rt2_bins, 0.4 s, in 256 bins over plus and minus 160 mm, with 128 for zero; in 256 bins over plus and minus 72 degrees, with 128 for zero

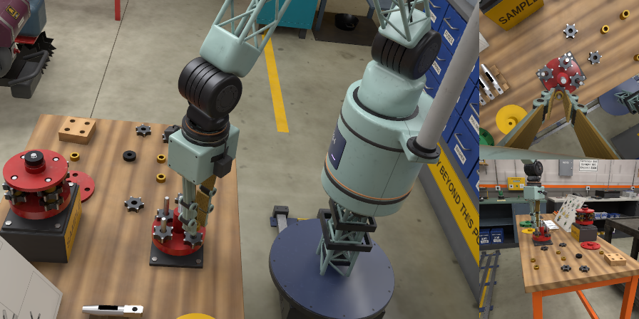R 575 481 114, 0 -1 -100, -64 -77 1, 23. Camera 615 1255 924, -11 -77 -63, -99 4 13

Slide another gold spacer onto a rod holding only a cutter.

0 128 128 108 128 128 128 255
